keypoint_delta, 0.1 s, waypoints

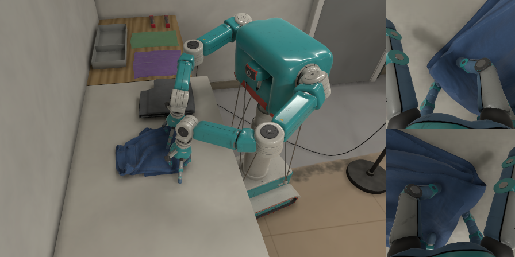R -87 927 934, -15 99 4, 96 16 -24, 45, tips 0 -28 124, 94 0 111, 0 30 123, -94 0 111. L -66 929 758, -21 98 -2, -97 -22 -15, 29, tips 0 21 124, 92 0 112, 0 -22 124, -97 0 108. Base. Camera 946, 0 69 72, 100 0 0

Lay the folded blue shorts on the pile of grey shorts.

R499501501507499498474498506t500510500i503500498m500492500r497500497 L505504500496496501461494496t500491499i503500497m500508499r500500501 B500500501
